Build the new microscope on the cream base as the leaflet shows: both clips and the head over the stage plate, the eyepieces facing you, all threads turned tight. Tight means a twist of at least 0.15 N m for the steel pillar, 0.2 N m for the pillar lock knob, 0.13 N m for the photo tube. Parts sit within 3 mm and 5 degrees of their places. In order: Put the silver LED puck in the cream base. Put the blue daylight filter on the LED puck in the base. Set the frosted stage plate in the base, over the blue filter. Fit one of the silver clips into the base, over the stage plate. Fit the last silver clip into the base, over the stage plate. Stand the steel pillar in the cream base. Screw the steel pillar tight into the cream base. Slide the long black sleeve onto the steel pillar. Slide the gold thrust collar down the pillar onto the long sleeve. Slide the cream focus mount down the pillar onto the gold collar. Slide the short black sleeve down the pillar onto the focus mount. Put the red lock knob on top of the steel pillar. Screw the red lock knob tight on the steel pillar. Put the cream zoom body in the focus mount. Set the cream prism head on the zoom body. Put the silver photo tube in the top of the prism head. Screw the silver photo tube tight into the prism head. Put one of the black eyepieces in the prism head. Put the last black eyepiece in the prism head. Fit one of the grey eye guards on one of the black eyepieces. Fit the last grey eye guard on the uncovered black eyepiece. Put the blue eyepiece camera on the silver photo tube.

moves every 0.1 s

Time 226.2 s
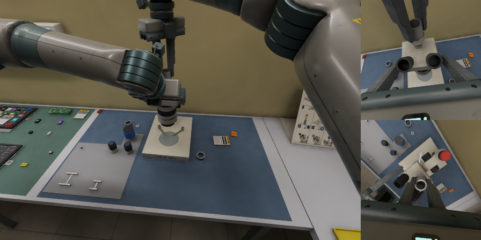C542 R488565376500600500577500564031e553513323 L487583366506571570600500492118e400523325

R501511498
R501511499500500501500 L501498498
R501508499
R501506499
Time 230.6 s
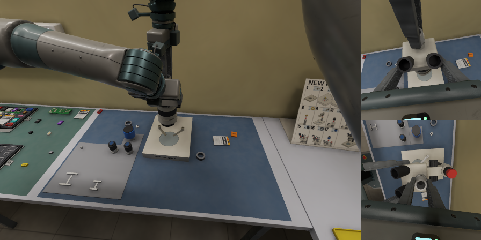C542 R488570376500600500531500595031e535490305 L487582366506571570600500492096e400523325

R502499498500501499500
hold
R502499498499501500500
hold
hold
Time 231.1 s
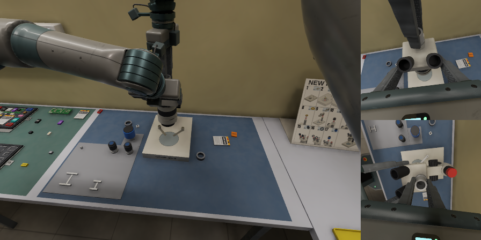C542 R488570376500600500533500595031e535490305 L487582366506571570600500492096e400523325

R502500498500477500510e516512514
R502500497500454500500e533521525
R503500498500436500500e544531533
R503498500500433500500e536532530
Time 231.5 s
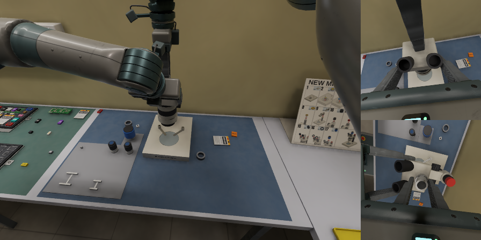C542 R488570376500600500490500599041e544494311 L487582366506571570600500492096e400523325

R503498500500432500500
R501498499500433500500
R501499499500432500500
R501499499500432500500
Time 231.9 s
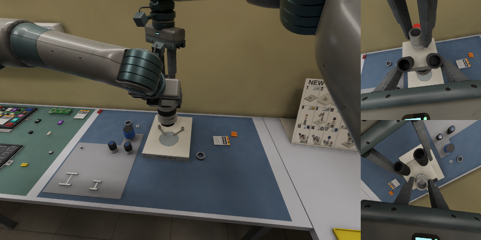C542 R488570376500600500420500560041e550502317 L487582366506571570600500492096e400523324

R502499499500432501500
R502500499500432501500
R501499499500432501500
R500500499501432500500
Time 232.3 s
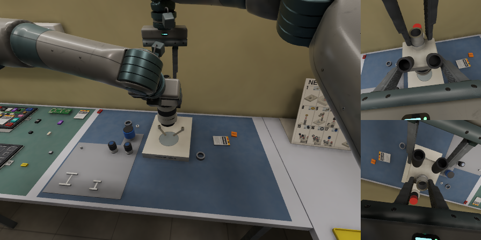C542 R489570376500600500402500482041e553507320 L487582366506571570600500492096e400523324

R500499499501434500500e500510505
R501499499501436500500
R501498499500436500500e498507503
R501499499500434500500
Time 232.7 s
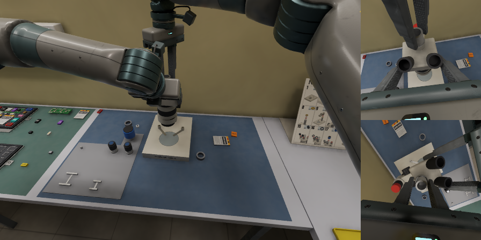C542 R489570376500600500444500417041e554509321 L487582366506571570600500492096e400523324

R501499499500433500500
R500500499500432500500
R501499499500432500500
R500499498500432500500
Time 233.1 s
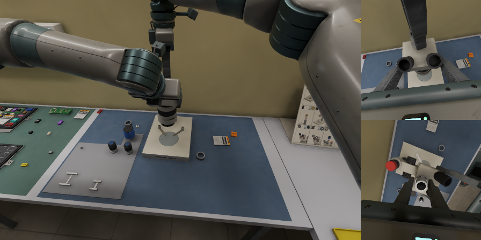C542 R488570376500600500523500403041e555513323 L487582366506571570600500492096e400523324

R500499498500432500500
R500499498500432500500e498510503
R501500498500432500500
R501499498500432500500
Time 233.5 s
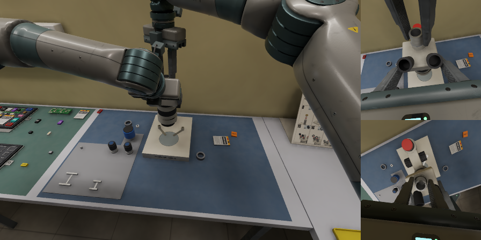C542 R488570376500600500587500451041e555516324 L487582366506571570600500492096e400523324

R501499498501432500500
R501499498501433500500
R501499498500450500500
R501499498500474500483e496501501
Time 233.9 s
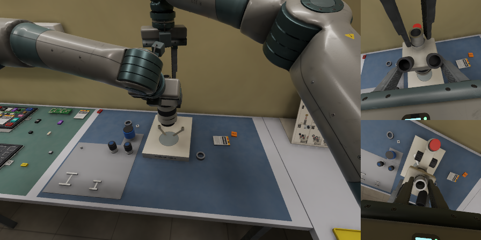C542 R488570376500600500597500526041e555519326 L487582366506571570600500492096e400523324

R500499498500510500500e495490496
R501499499500540500500
R502499499500561500500
R502499499500568500500e496490496
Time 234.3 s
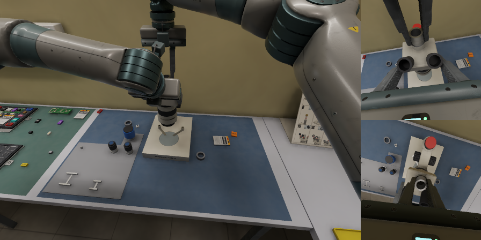C542 R488570376500600500600500495030e555515324 L487582366506571570600500492096e400523324

R502499499500570500491
R502499499500570500500
R502499499500571500500
R502499499500572500500
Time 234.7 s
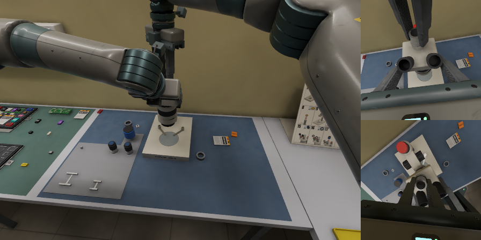C542 R488570376499600500562500422030e555512323 L487582366506571570600500492096e400523325

R502499499500570500500e493490495
R502499499500567500500
R502499499500565500500
R502499499500567500500
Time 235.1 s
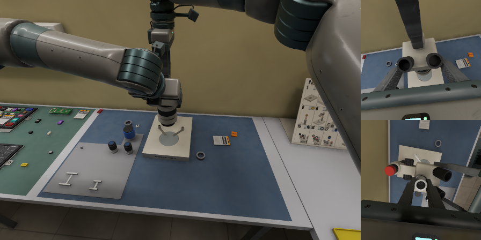C542 R488570376499600500484500401030e553507320 L487582366506571570600500492096e400523325

R502499499499570500500
R502499499499572500500
R502499499499573500500
R502499499500573500500
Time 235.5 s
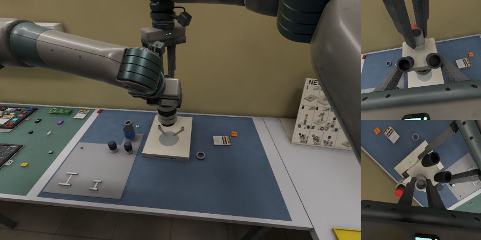C542 R488570376499600500415499448030e552504318 L487582366506571570600500492096e400523324

R502499499500573500500
R502499499500573500500
R502499499500574500500
R501499499500574500500
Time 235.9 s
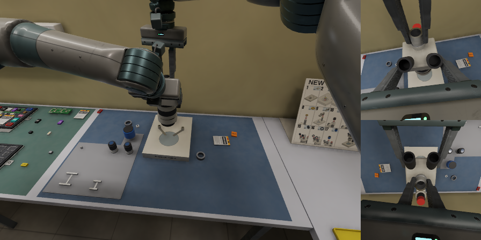C542 R488570376499600500406499533030e549500316 L487582366506571570600500491096e400523325

R501499499500574500500e484490491
R501499499500573500500
R502499499500573500500
R502499499500573500500
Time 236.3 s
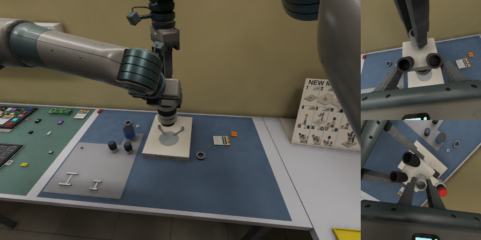C542 R488570376500600500467500594030e545495312 L487582366506571570600500492096e400523325

R502499499499573500500
R502499499499573500500
R502499499500568500500e481495491
R502499499500547500500
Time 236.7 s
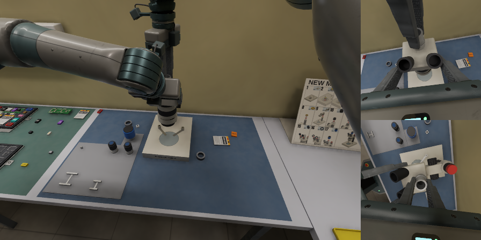C542 R488570376500600500551500586030e540492308 L487582366506571570600500492096e400523325

hold
hold
hold
hold
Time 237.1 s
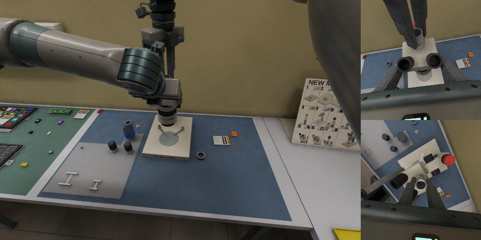C542 R488570376500600500568500574030e538491307 L487582366506571570600500492096e400523325

R502499498500476500510e515512514
R502499498500453500500e529522524
R502499499500436500500
R502499500500432500500
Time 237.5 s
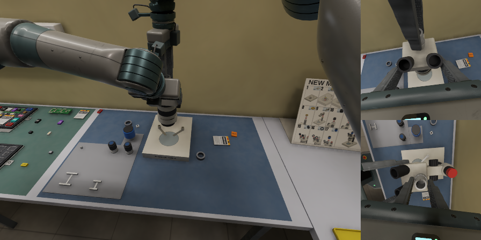C542 R488570376500600500520500598040e545496312 L487582366505571570600500492096e400523324

R501499499501431500500
R500499498500431500500
R501499498500432500500
R501499499500432500500
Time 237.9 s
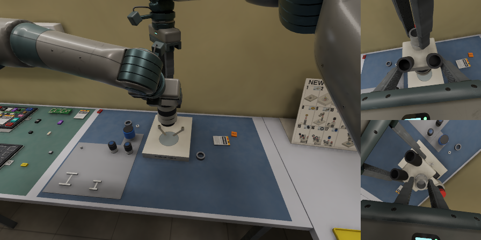C542 R488570376500600500441500581040e549501316 L487582366506571570600500492096e400523324

R501499499500432501500
R501499499500431501500
R502499499500431500500
R501499499501431500500
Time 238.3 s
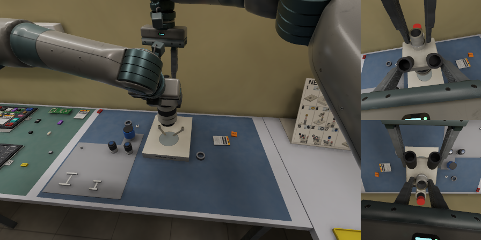C542 R488570376500600500401500510040e552505319 L487582366506571570600500492096e400523324

R501499498501431500500
R501499498500432500500e502511506
R501499498500434500500
R500499499500436500500e499508503
